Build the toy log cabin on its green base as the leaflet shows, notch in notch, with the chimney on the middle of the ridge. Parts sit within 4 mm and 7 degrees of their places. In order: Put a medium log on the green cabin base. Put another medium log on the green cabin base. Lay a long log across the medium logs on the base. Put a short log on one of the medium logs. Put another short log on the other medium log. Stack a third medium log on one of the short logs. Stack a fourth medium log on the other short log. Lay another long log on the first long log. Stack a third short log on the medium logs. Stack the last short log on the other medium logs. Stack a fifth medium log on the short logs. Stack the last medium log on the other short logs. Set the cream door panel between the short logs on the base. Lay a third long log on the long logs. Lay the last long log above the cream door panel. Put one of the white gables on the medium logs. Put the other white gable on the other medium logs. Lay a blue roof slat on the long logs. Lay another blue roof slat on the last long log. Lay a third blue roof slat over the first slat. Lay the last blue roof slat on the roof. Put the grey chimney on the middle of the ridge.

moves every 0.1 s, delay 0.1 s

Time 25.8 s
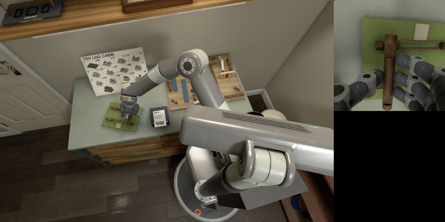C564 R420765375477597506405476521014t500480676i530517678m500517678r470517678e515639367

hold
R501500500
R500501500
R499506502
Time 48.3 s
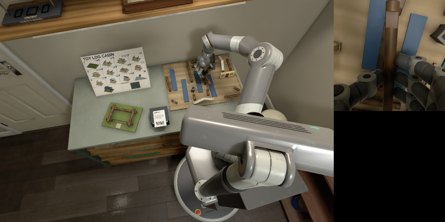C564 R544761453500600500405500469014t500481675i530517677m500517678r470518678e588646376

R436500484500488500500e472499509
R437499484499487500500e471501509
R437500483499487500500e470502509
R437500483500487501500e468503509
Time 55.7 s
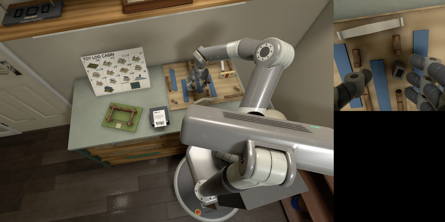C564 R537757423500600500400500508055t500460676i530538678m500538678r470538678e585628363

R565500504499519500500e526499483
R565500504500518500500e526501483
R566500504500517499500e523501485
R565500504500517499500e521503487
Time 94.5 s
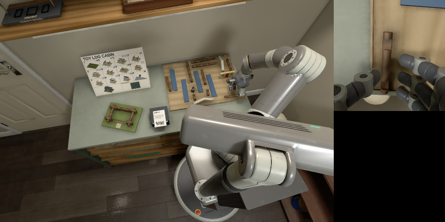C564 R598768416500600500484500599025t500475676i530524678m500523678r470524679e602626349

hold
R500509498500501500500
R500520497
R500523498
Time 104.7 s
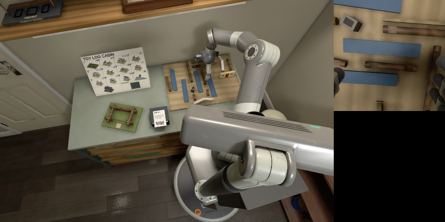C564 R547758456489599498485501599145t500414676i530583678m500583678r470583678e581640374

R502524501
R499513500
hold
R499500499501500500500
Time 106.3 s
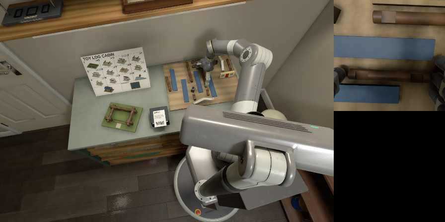C564 R549777458490599499487500599139t500418676i530581678m500580678r470580678e581652381

Rt500503500i500496500m500496500r500496500
Rt500499501i500499500m500498500r500499500
Rt500505502i500497501m500496501r500497501
Rt500512504i500495502m500494502r500495502
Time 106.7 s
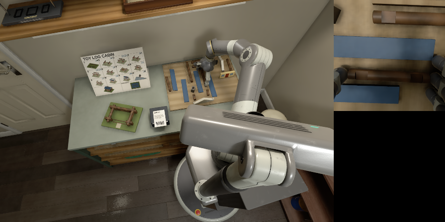C564 R548777458490599499487500599134t500419676i530576678m500577678r470576678e581652381

Rt500514503i500494502m500493502r500494502
Rt500514502i500494501m500489502r500494501
Rt500511501m500486502
Rm500485502
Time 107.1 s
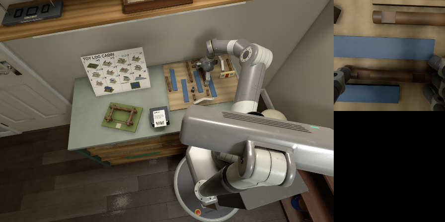C564 R548777458490599499487500599131t500425678i530571680m500579678r470572680e581652381

Ri500498500m500485502r500498500
Rt500507501i500500499m500488502
R500498500t500503500i500502499m500490502r500502499
R499484499t500501500i500504499m500491502r500503499
R495469498500501500500t500499499i500504499e501483491
R480462492i500503499m500493501
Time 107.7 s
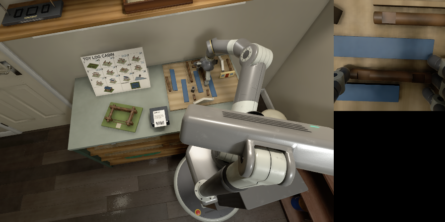C564 R548774458490599499487500599132t500424677i530570679m500579677r470571679e581650380

R464464484500502500500t500500499i500503500
R449473479499503500500i500502500m500495501r500501500
R443485476499503500500t500501501m500496501
R441495476500503500500m500497501r500501500
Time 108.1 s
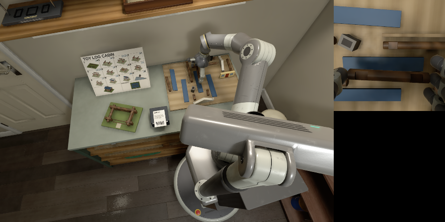C564 R534759451489599500491499600133t500420675i530574679m500576678r470573679e575638375

R440498475500503500500e473491499
R440499475499503500500
R441500475499503500500t500504501
R440500475500503501500t500506501i500499500m500496501r500499500
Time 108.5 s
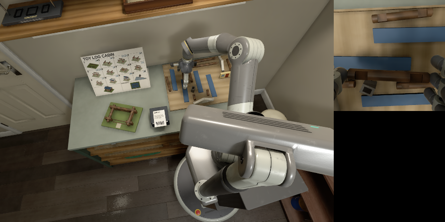C564 R507757439490599500496500600133t500420676i530574679m500576678r470573679e562633374

R440500474500504501500
R441500475500504500500t500506501i500498500m500494501e467500498
R441500475500504500500t500505501r500499500e466502498
R441500475500504501500t500504501e465503497
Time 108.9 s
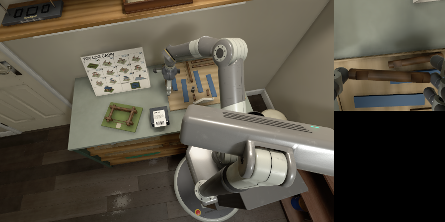C564 R481758428490599500502500600132t500422676i530573679m500577678r470573679e547632372

R440499475501503501500t500503501m500494501e463504496
R440499475501503500500t500502500i500501500m500495501r500501500e462507495
R440499475500504500500
R441500475500504501500t500502500
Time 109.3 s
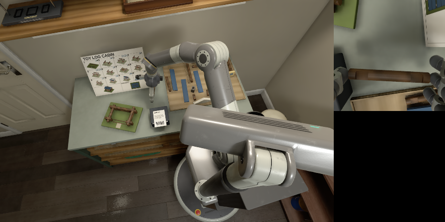C564 R457757417490599501507500600132t500421676i530572678m500577678r470572679e530634370

R441500475500504501500i500501500
R441500475500504500500t500501501m500496501
R440500475501503500500t500501500m500496500e460518490
R440500475501503501500
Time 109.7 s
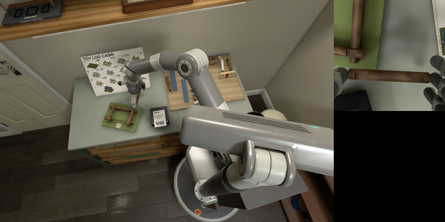C564 R427757404490600501514500599133t500421676i530574679m500577678r470573679e512640366

R441500475501503501500t500503501
R441500475501503501500t500503501
R442500476
R450502479500502500500
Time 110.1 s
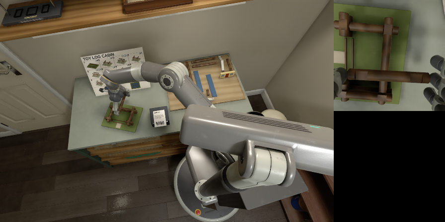C564 R401757392490599502519500598133t500420676i530574679m500576677r470573679e493651359

R459504483t500502500
R474510490501501501500
R488514495
R497510499
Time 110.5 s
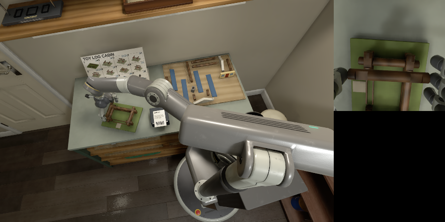C564 R383760384491600502521500598133t500420676i530574679m500576677r470573679e479665351

Rm500497501r500501500
hold
hold
hold
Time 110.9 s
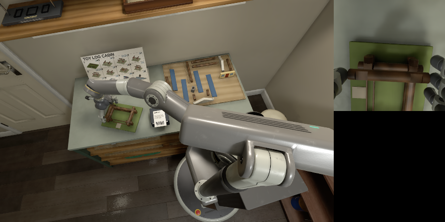C564 R382763384490599503522500598133t500420675i530574679m500577677r470573679e478667350

R500508502
R499515504499501500500t500503501
R499515503
R500508501
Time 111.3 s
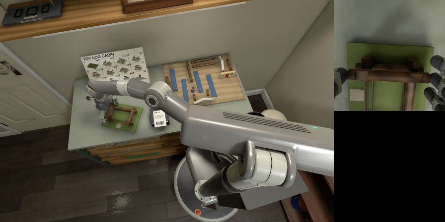C564 R382766385490599502522500598133t500420675i530574679m500577677r470574679e478670351

R501503499m500496501
Rt500503501r500499500
hold
hold
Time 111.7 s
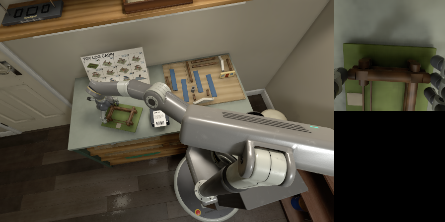C564 R381768385490599502522500597133t500421676i530574679m500577677r470573679e477671351

Rt500502500m500498500
Rt500500499m500499500r500501500
Rt500498500i500502500m500502500r500502500
Rt500497500i500503500m500503500r500504500
Rt500496500i500505500m500504500r500505500
Rt500494500i500508500m500506500r500508500
Rm500504501
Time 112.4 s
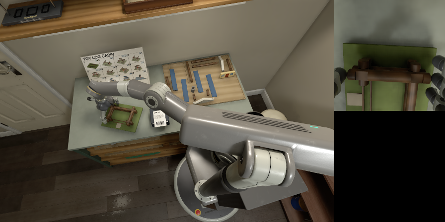C564 R381768385490599502522500597139t500418675i530577679m500580677r470577679e477671351

Rt500498501r500504500
hold
hold
Rr500501500
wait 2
R500484500
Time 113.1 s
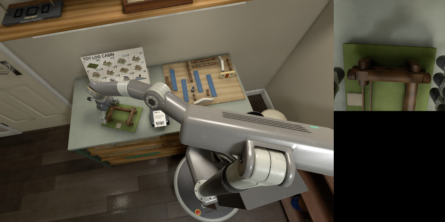C564 R381768385490599502522500597147t500414676i530583678m500584678r470584678e477671351

R500471500t500504500i500497500m500496500r500497500
R501477500t500512500i500489500m500488500r500489500
R501494500500500499500m500488500
Rt500509499i500490499m500489499r500490499
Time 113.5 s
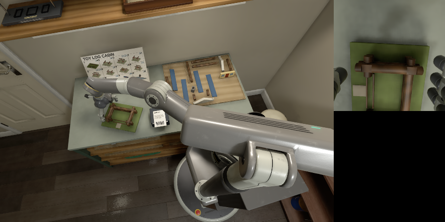C564 R382760385490599502522500597132t500421677i530576679m500576678r470577679e478666350

Rt500505499i500490499m500489499r500490499
Rt500504500i500489500m500488500r500489500
Rt500506500i500488500m500487500r500488500
Rt500508500i500488500m500487501r500488500
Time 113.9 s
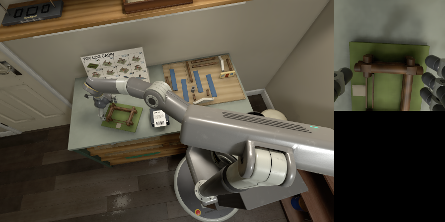C564 R382760385490600502522500597111t500428676i530563678m500562678r470564678e478667350

Rt500509500i500488500m500487500r500488500
Rt500510500i500488500m500488500r500488500
Rt500510500i500488500m500488500r500488500
Rt500510500i500488500m500488500r500488500
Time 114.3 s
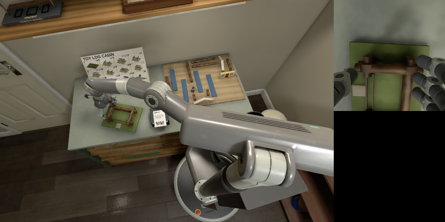C564 R382760385490600502522500597086t500437676i530549678m500547678r470550678e478667350

Rt500511500i500488500m500488500r500488500
Rt500510500i500488500m500488500r500488500
Rt500511500i500488500m500488500r500488500
Rt500511500i500488500m500489500r500488500
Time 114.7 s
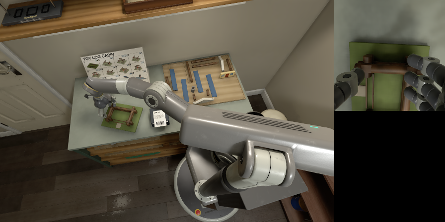C564 R382760385490600502522500597061t500449676i530535678m500533678r470536678e478667350

Rt500512500i500495500m500495500r500494500
Rt500512500i500495500m500496500r500495500
Rt500512500i500497500r500496500
Rt500513500i500497500
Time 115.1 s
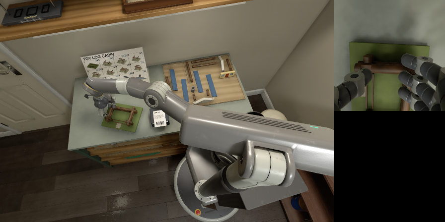C564 R382760385490600502522500597042t500460676i530527678m500525678r470527678e478667350

Rt500502499m500498500r500499500
Rt500505498i500496499m500497499r500496499
Rt500502500i500499500m500499500r500499500
Rt500507499i500498499m500498499r500497499
Rt500511498i500496499m500496499r500496499
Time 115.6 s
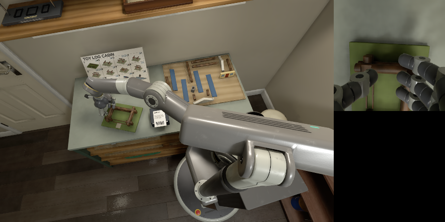C564 R382760385490600502522500597030t500469675i530523678m500522678r470523678e478667350

Rt500502500i500501500m500501500r500501500
Rt500501500i500500501m500501500r500501500
Rt500498501i500503501m500503501r500503501
Rt500499501
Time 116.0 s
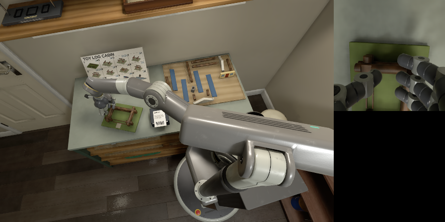C564 R382760385490600502522500597023t500475675i530522678m500522677r470522677e478667350

hold
hold
R511492506500503500500e511488509
R525485514500508500500
R542485525500513500500
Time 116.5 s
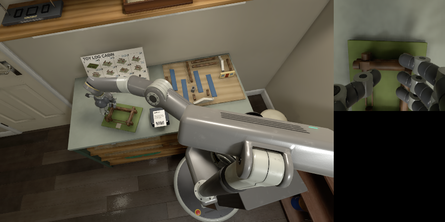C564 R385758387491600503526500597025t500474676i530523678m500523678r470523678e480665352

R553493530499518499500
R558498532499522499500
R559499533499524499500
R560499533499525499500
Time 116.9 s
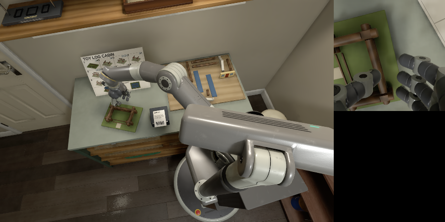C564 R408755401492600505553500585025t500474676i530523678m500523678r470523678e494649359

R559499533499526499500e531481510
R559500533499527499500e529485509
R559500533499529498500e525487506
R559499533499530498500
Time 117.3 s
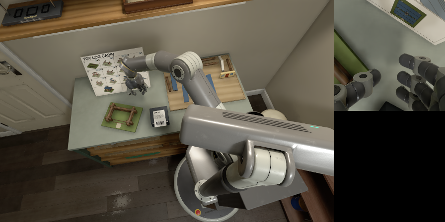C564 R434755416495600506583501556025t500474676i530523678m500523678r470523678e508640363

R558499533499530499500
R558500533499531499500
R559500534499531499500
R559501533498531500500e522500510
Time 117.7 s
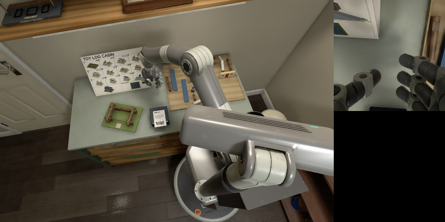C564 R460755432499600506599500511025t500474676i530523678m500523678r470523678e518635366

R559500533498531500500e522502511
R559500534499531500500e519503510
R558500533499531500500e518505511
R559500533499531500500e519508512
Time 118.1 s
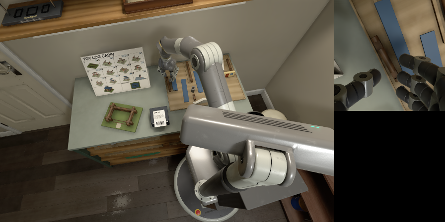C564 R487755447501600503593501462025t500474676i530523678m500523678r470523678e527636370

R559500534499530500500e519511513
R559500533499528500500e519513514
R558500533500527500500e520516515
R559500534500527500500
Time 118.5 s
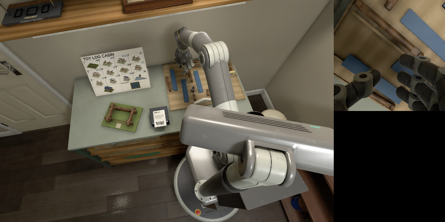C564 R513755463501600501566500425025t500474676i530523678m500523678r470523678e536640377

R559501533500525501500
R559504533500523501500
R557507532500521500500
R549514528500517500500
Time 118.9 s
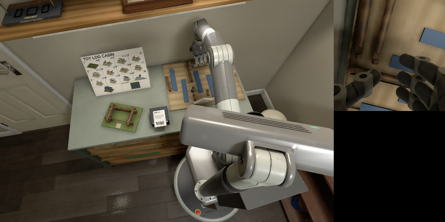C564 R539756478500600500533499406025t500474676i530523678m500523678r470523678e545652384

R537521521501514500500
R521525512501508500500
R508522505501503500500
R501513501
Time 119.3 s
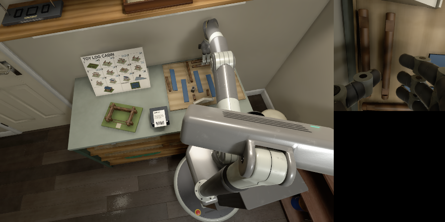C564 R553766486500600499516499401025t500474676i530523678m500523678r470523678e552668391

R500504500
hold
hold
hold
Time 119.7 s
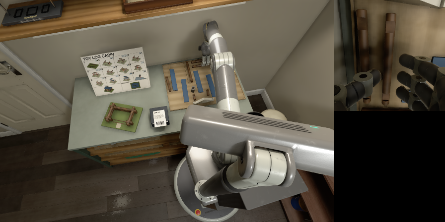C564 R553768486500600500516500401025t500474676i530523678m500523678r470523678e552670392

R500510502
R501519503
R501524502
R500520501
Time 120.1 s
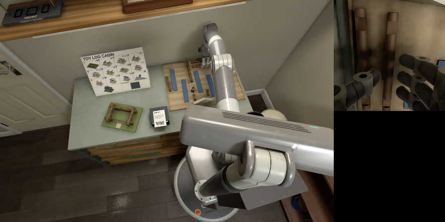C564 R553773487500600500516500401025t500474676i530523678m500523678r470523678e552674392

R500512499
hold
hold
Rt500504500i500496500m500496500r500496500
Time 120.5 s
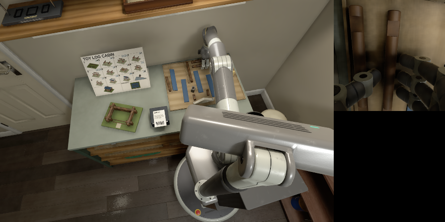C564 R553778487500600500516500401025t500475676i530523678m500523678r470523678e552677393

Rt500505500i500495500m500495500r500495500
R500500500i500495500m500495500r500495500
Rt500502500i500499500m500499500r500499500
Rt500503499i500498499m500498499r500498499
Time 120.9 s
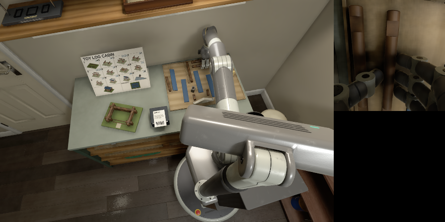C564 R553778487500600500516500401017t500478676i530519678m500519678r470519678e552677393

Rt500507498i500496499m500496499r500497499
Rt500509496i500495498m500495498r500495498
Rt500508497
Rt500508497i500495499m500495499r500495499
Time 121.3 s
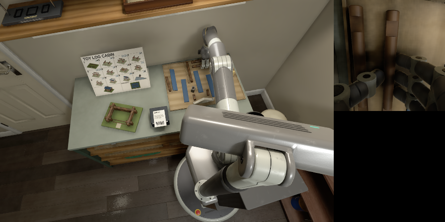C564 R553778487500600500516500401014t500480675i530518678m500518678r470518677e552677393

hold
hold
R500484500
R497467498500497500500e501476495
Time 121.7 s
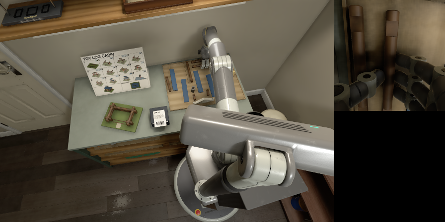C564 R553777487500600500516500401014t500480675i530517678m500517678r470517678e552677393

R485457489500490500500e497457488
R473458478500484500500
R460467470500479500500
R452480463499477500500
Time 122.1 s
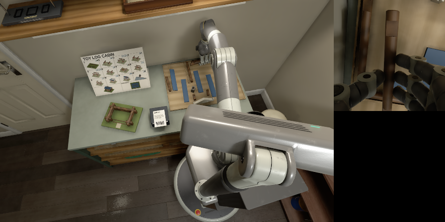C564 R545759480500600501533501406014t500480675i530517678m500517678r470517678e551659388

R449491461499475499500
R449497461499473499500
R449499460499471500500e488476483
R449499460499471500500e490479484
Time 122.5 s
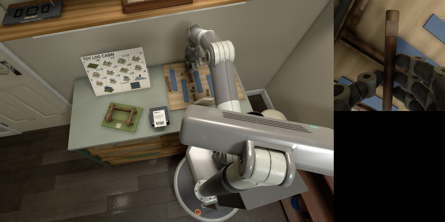C564 R523756462500600501568500427014t500480675i530517678m500517678r470517678e542641378

R449499461499470500500
R448500461499468500500
R448500462499468500500
R447500463499468501500
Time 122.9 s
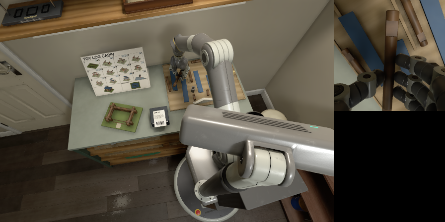C564 R500756444500600501594500467014t500480675i530517678m500517678r470517678e537633371

R446500465499468501500
R446500467499467500500e485500495
R445500468500468500500e484502496
R444500469500468500500e480505497
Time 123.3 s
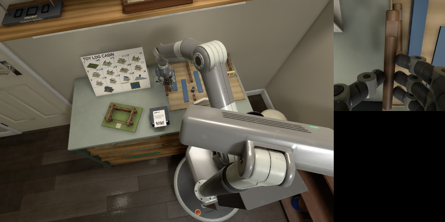C564 R476756429500600500598500518014t500480675i530517678m500517678r470517678e530631367

R443500470499468501500
R442500472499470501500
R442500473500471500500
R442500473500471500500
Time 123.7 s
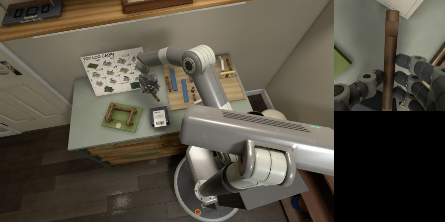C564 R450756415500600499579500562014t500480675i530517678m500517678r470517678e519634365

R442500473500472501500
R442500474500474501500e470521496
R442500474500477501500e468524494
R444501474500479500500e466525491
